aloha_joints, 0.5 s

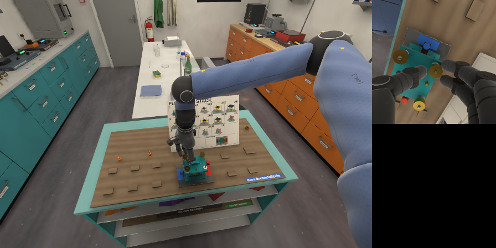R joints 98 26 -106 121 -76 -1 160, 598 -35 137, 1 0 -100, 91 42 0, 24, tips 0 -24 177, 15 22 178, -15 22 178. Torso joints 776. Base. Head -4 42. Camera 141 -10 758, 74 -5 -67, -6 -100 0
[1.707, 0.448, -1.845, 2.120, -1.328, -0.016, 2.793, 0.16, 0.000, -0.024, 0.177, 0.015, 0.022, 0.178, -0.015, 0.022, 0.178, 0.776, 0.000, 0.000, 0.000, -0.063, 0.733]

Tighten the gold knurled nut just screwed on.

[1.753, 0.440, -1.884, 2.129, -1.291, 0.002, 2.011, 0.16, 0.000, -0.023, 0.177, 0.015, 0.022, 0.178, -0.015, 0.022, 0.178, 0.776, 0.000, 0.000, 0.000, -0.066, 0.733]
